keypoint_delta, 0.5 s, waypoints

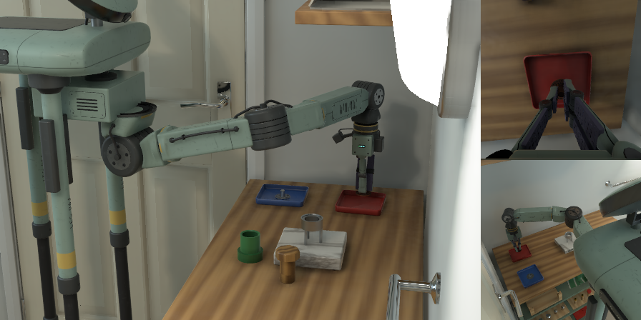R 318 718 1933, 0 100 0, 35 0 94, 9. Base. Camera 776, 0 32 95, 100 1 0

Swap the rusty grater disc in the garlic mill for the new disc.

R500528500503500508497500492 B500500500
